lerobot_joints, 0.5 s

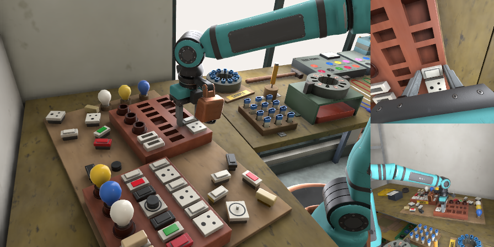R joints 29 -4 114 0 70 -137, 527 -260 65, 0 0 -100, -95 -31 0, 55. Base. Camera 747 477 568, -23 -80 -56, -97 26 3
{"j1.pos": 29.2, "j2.pos": -4.2, "j3.pos": 114.3, "j4.pos": 0.1, "j5.pos": 69.8, "j6.pos": -137.4, "grip.pos": 50, "forward.pos": 0.0, "left.pos": 0.0, "turn_left.pos": 0.0}

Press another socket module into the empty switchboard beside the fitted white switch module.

{"j1.pos": 29.1, "j2.pos": -3.4, "j3.pos": 110.6, "j4.pos": 0.1, "j5.pos": 73.0, "j6.pos": -135.8, "grip.pos": 50, "forward.pos": -0.1, "left.pos": -0.2, "turn_left.pos": 0.0}
